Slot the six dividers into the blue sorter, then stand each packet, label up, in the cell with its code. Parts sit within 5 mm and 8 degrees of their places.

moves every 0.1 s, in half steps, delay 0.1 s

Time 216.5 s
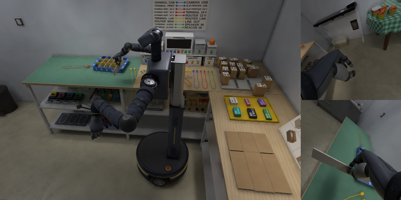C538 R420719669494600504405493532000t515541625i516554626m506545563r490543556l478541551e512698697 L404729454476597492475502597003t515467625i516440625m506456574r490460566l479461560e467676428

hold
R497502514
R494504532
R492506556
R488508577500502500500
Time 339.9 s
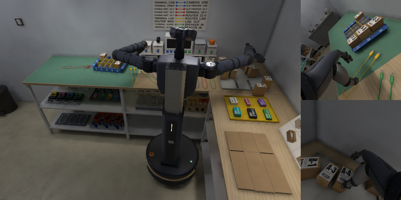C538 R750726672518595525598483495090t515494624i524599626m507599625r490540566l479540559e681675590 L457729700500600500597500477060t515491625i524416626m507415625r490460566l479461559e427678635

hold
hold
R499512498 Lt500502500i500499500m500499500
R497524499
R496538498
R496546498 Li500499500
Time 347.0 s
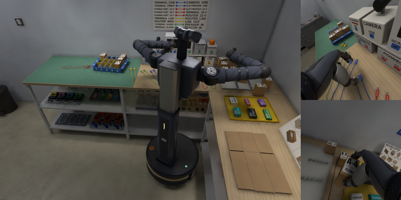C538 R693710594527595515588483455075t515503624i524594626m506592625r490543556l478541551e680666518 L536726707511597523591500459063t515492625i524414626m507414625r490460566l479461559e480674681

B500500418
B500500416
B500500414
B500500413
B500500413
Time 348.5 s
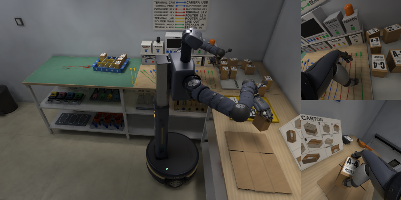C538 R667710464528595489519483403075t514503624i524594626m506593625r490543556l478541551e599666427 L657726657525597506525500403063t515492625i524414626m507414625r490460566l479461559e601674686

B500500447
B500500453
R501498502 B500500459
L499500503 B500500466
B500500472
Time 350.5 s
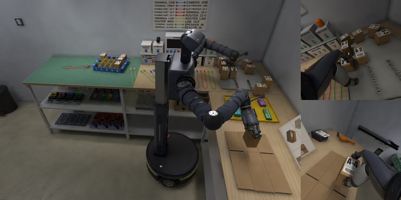C538 R642710439525595482496483402075t515503624i523594626m506592625r490543556l478541551e572666419 L688726653525597500501500400063t515492625i524414626m507414625r490460566l479461559e614676680

L544498602502498499500
L544500602
L545500601e494496501
L544498600e499494498
L544498600e506494494
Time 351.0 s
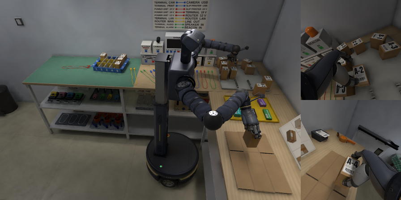C538 R642710439525595482496483402075t515503624i523594626m506592625r490543556l478541551e572665419 L699726680525597500502500400063t515492625i524414626m507414625r490460566l479461559e612676681

L544498600
L545498601501498497500
L544498600
L542498596
L540498588
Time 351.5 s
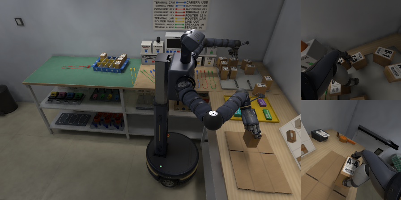C538 R642710439525595482496483402075t515503624i523594626m506592625r490543556l478541551e572666419 L711725707525597500503500400063t515492625i524414626m507414625r490460566l479461559e619676677

L532498567
L522500543
L511498519
L503498505
hold
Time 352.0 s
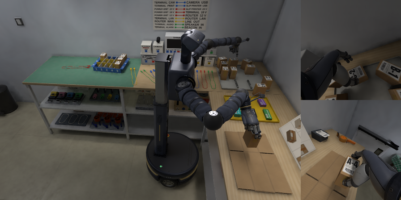C538 R642710438525595482496483402075t515503624i523594626m506592625r490543556l478541551e572666419 L716725720526597501503500400063t515492625i524414626m507414625r490460566l479461559e626676672

L500500500
hold
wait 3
L502500499
hold
hold
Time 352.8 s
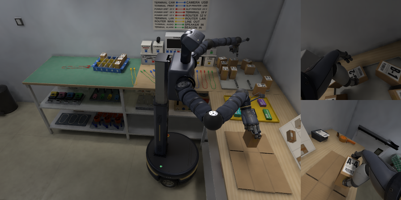C538 R642710439525595482496483402075t515503624i523594626m506592625r490543556l478541551e572666419 L717725720526597501503500400063t515492625i524414626m507414625r490460566l479461559e627676671

hold
L497514499
L496532498
L495554499
L496566500e504516500
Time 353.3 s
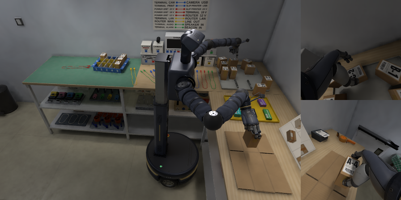C538 R642710438525595482496483402075t515503624i523594626m506592625r490543556l478541551e572666419 L716730719526597501503500400063t515492625i524414626m507414625r490460566l479461559e626679672

L495564503
L497552499
L497534499
L499518498
hold
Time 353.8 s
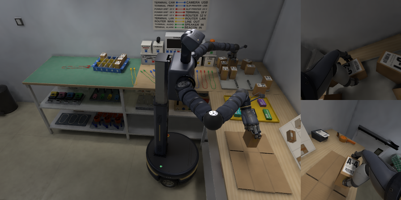C538 R642710439525595482496483402075t515503624i523594626m506592625r490543556l478541551e572666419 L716743720526597501503500400063t515492625i524414626m507414625r490460566l479461559e627682671

hold
hold
Lt500496500i500504500m500505500
hold
Lt500495500i500504500m500505500
Lt499496500i500505500m500505500
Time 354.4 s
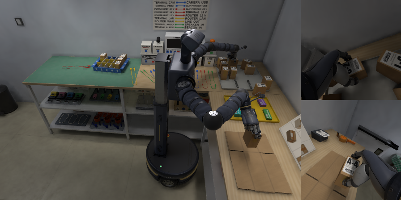C538 R642710438525595482496483402075t515503624i523594626m506592625r490543556l478541551e572666419 L716744720526597501503500400056t516489625i524418626m507418626r490460566l479461559e627682671

L500500500t499496500i500505500m499500500
Lt500496500i500505500m500499500
Li500502499m500503499
Lt501487498i499507499m500509498r500500498l500500498
Lt502478496i499511498m499512497r500500497
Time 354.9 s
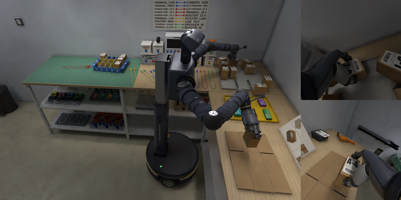C538 R642710438525595482496483402075t515503624i523594626m506592625r490543556l478541551e572666419 L716744720526597501503500400051t515487625i524421625m507420625r490460566l479461559e627682671

Lt502476495i499512498m499512497l501500497
Lt502475495i499514498m500513497r500500497
Lr500500497l501499498
Lm500513497l501499498
L500498500r500500497l500500498
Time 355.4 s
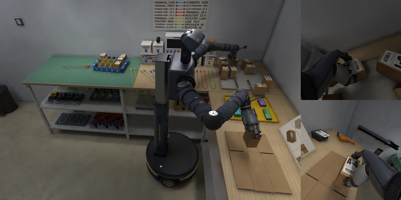C538 R642710439525595482496483402075t515503624i523594626m506592625r490543556l478541551e572666419 L716744720526597501503500400048t515485624i524422625m507422625r490460561l479460555e627682671

L500492500l500500498
L500484500
L497470499r500499498l500499498
L495452491
L489434478
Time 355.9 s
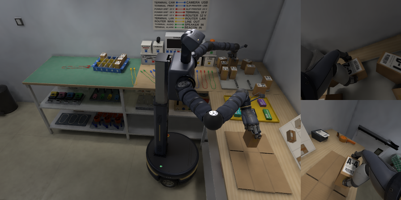C538 R642710439525595482496483402075t515503624i523594626m506592625r490543556l478541551e572666419 L716738719526597501503500400048t515485624i524422625m507422625r490459557l479459552e626680672

L482426462r499499499l500499499
L475426447
L471428438
L470430432498500501500t501475495r500498499
L469436425
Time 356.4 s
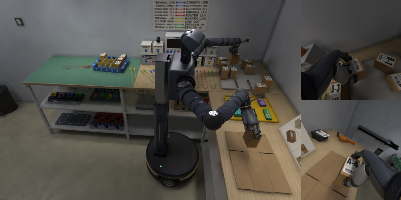C538 R642710439525595482496483402075t515503624i523594626m506592625r490543556l478541551e572666419 L709719705526596501503500400048t515485624i524422625m506422625r490458556l478458551e616675679

L466448420e478488511
L462462415e480490510
L459474410e484494508
L457486407
L459492406
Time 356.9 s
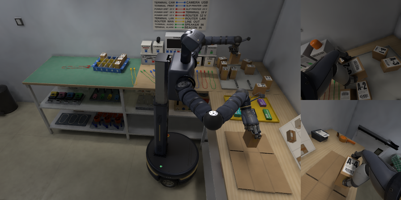C538 R642710439525595482496483402075t515503624i523594626m506592625r490543556l478541551e572666419 L699710683526596501503500400047t515485624i524422625m507422625r490457556l478458551e611673681

L458496404
L458500404
L458500404
L461500405
L461500409
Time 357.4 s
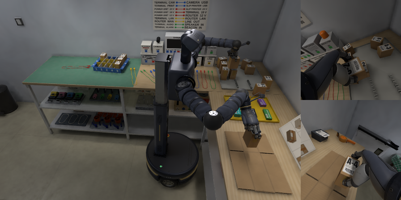C538 R642710439525595482496483402075t515503624i523594626m506592625r490543556l478541551e572666419 L689709658526596501503500400047t515485624i524422625m507422625r490457556l478458551e614673680

L468502424e522484486
L476502445t503475495e519476486
L485500467e511478491
Le503494498
hold
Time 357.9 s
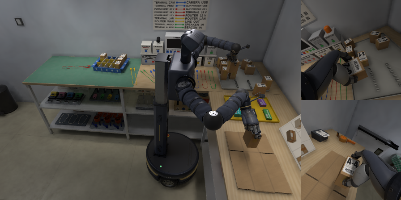C538 R642710438525595482496483402075t515503624i523594626m506592625r490543556l478541551e572666419 L683709645526597501503500400047t515485624i524422625m507422625r490457556l478458551e617669677

hold
hold
B500500504
B500500517
B500500532
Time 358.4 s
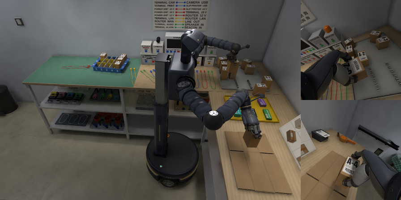C538 R644710440525595483498483402075t515503624i523594626m506593625r490543556l478541551e574666419 L682709647526597501505500400047t515485624i524422625m506422625r490457556l478458551e615670679

R500498504 L498500504 B500500538
B500500528
B499500512
B493500501
B483500498
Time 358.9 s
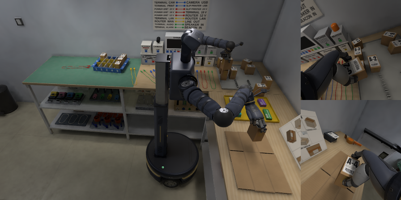C538 R653710449526595485506483402075t515503624i523594626m506592625r490543556l478541551e584666422 L673710659525597503513500401047t515485624i524422625m506422625r490457556l478458551e604670684

L496496498 B473500498
R490492503 B464500499
B455500500
R496496500 L496496500 B447500500
B441500500
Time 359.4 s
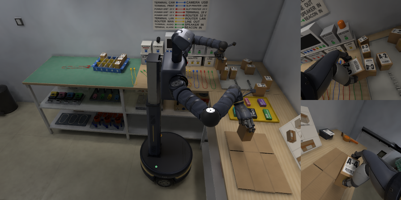C538 R632710451526595485506483402075t515503624i523594626m506592625r490543556l478541551e563666425 L653710661525597503513500401047t515485624i524422625m506422625r490457556l478458551e584670687

B436500499
B432500500
Ri501492501m499486500 B430500500
B430500500
B431500499
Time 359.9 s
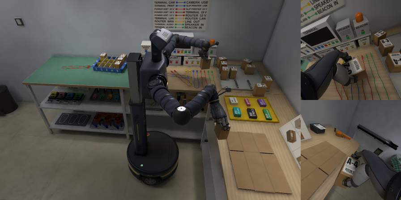C538 R596710456526595485506483402075t515503624i524594626m506593626r490543556l478541551e528666429 L618709665526597503512500401047t515485624i524422625m506422625r490457556l478458551e549670691

B433500499
B437500500
B443500500
B449500500
B457500500
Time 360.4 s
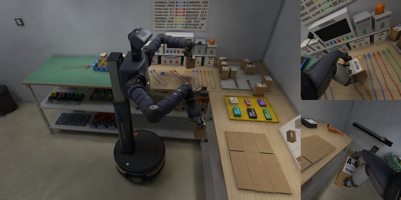C538 R564709460527595485505483402075t515503624i524595626m506593626r490543556l478541551e496666433 L585709669526597503512500401047t515485624i524422625m506422625r490457556l478458551e517670695

B466500500
B475500500
B485500500
hold
B499500500
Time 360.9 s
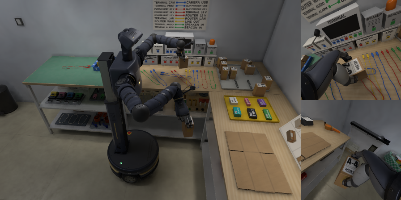C538 R552709461527595485505483402075t515503624i524595626m506593626r490543556l478541551e484666435 L574709671526597503512500401047t515485624i524422625m506422625r490457556l478458551e506670697

B499500500
B498500500
B497500500
B496500500
B495500500
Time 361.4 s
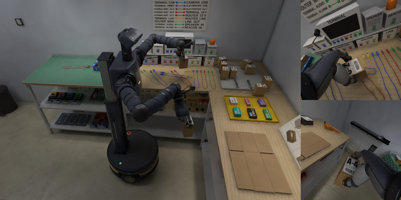C538 R551710461526595485505483402075t515503624i524595626m506593626r490543556l478541551e483666435 L573709671526597503512500401047t515485624i524422625m506422625r490457556l478458551e505670697

B494500500
B493500500
B492500500
B491500500
B491500500
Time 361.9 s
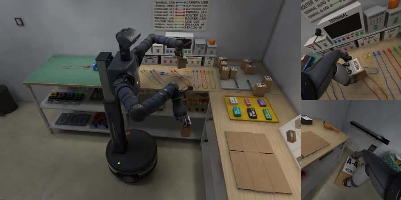C538 R547710462526595485505483402075t515503624i524595626m506593626r490543556l478541551e479666436 L569709671525597503512500401047t515485624i524422625m506422625r490457556l478458551e501670697

B491500500
B490500500
B490500500
Ri499491501m500485499 B490500500
B489500500
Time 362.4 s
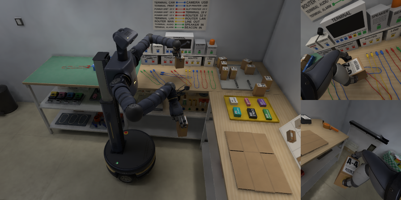C538 R542710463526595485505483402075t515503624i524594626m506593626r490543556l478541551e474666436 L564709672526597503512500401047t515485624i524422625m506422625r490457556l478458551e496670698

B489500499
B489500499
B489500500
B489500500
B489500500
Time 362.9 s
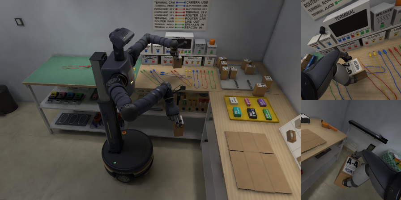C538 R536710463526595485505483402075t515503624i523594626m506593626r490543556l478541551e468666437 L559709673525597503512500401047t515485624i524422625m506422625r490457556l478458551e490670699

B489500500
B490500500
B491500500
Lt501474494 B491500500
B491500500
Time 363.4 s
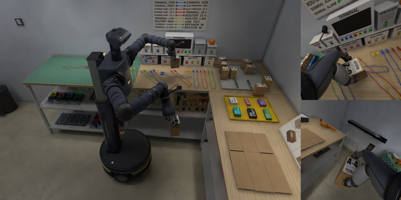C538 R531710464526595485505483402075t515503624i523594626m506593626r490543556l478541551e463666438 L553709673525597503512500401047t515485624i524422625m506422625r490457556l478458551e485670700

B492500500
B493500500
B494500500
B494500500
B495500500
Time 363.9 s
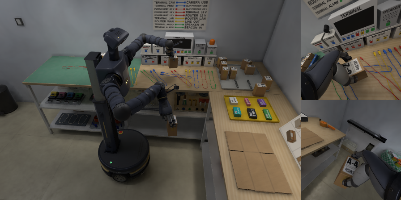C538 R527710464526595485505483402075t515503624i523594626m506593626r490543556l478541551e459666438 L550709674525597503512500401047t515485624i524422625m507422625r490457556l478458551e481670700

B496500500
B497500500
hold
hold
hold
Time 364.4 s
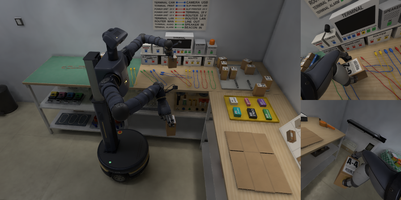C538 R526710465526595485505483402075t515503624i523594626m506593626r490543556l478541551e458666438 L548709674526597503512500401047t515485624i524422625m507422625r490457556l478458551e480670700

hold
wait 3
Lt503475495
hold
hold
hold
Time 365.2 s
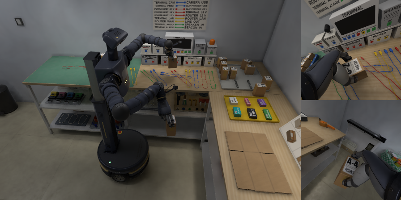C538 R526710465526595485505483402075t515503624i523594626m506593626r490543556l478541551e458666438 L548709674525597503512500401047t515485624i524422625m507422625r490457556l478458551e480670700

hold
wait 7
B498500500
B496500500
B494500500
B492500500
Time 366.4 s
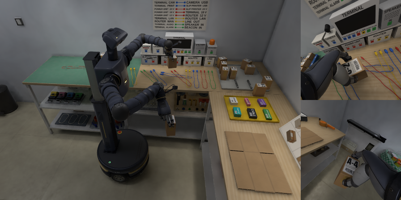C538 R525710465526595485505483402075t515503624i523594626m506593626r490543556l478541551e456666439 L547710674525597503512500401047t515485624i524422625m507422625r490457556l478458551e478670700

B491500499
B490500501
B489500504
B489500506
B491500508
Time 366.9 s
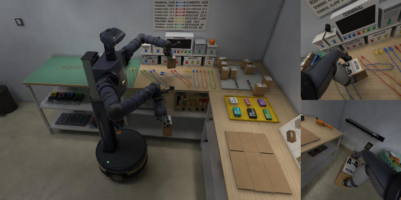C538 R519710463526595484503483402075t515503624i523594626m506593626r490543556l478541551e450666438 L545709672526597502510500401047t515485624i524422625m507422625r490457556l478458551e477670700

B493500511
hold
hold
hold
hold
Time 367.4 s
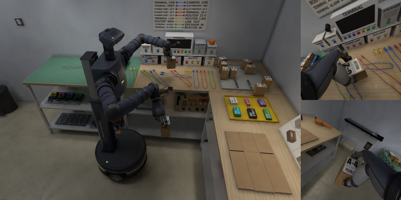C538 R517710462526595484503483402075t515503624i523594626m506593626r490543556l478541551e448666438 L545709671526597502510500400047t515485624i524422625m507422625r490457556l478458551e477670699

B500500500
hold
hold
hold
hold
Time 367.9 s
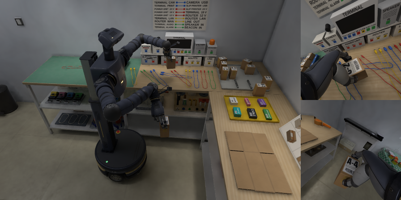C538 R516710462526595484502483402075t515503624i523594626m506593626r490543556l478541551e447666438 L545709671526597502509500400047t515485624i524422625m507422625r490457556l478458551e477670699

hold
hold
hold
hold
hold
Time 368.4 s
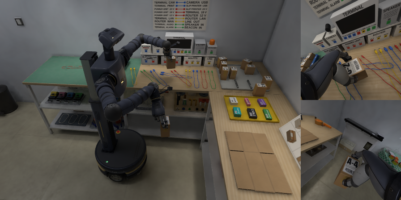C538 R517710463526595484503483402075t515503624i523594626m506593626r490543556l478541551e448666438 L545709671526597502510500400047t515485624i524422625m507422625r490457556l478458551e477670699

hold
hold
hold
hold
hold
B499500499
